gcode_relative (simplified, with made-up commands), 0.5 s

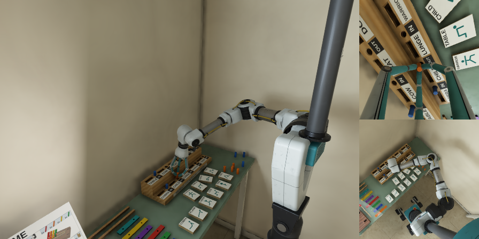R 647 -63 65, 19 3 -98, -63 77 -10, 11, tips 0 -13 199, 11 6 199, -8 5 199. Base. Camera -147 762 847, 64 -68 -35, -73 -68 0

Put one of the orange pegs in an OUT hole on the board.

G91 G1 X0.6 Y0.0 Z-7.1 A0.0 B0.0 C0.0 S0.0
M100 (middle) -1.6 0.8 1.0
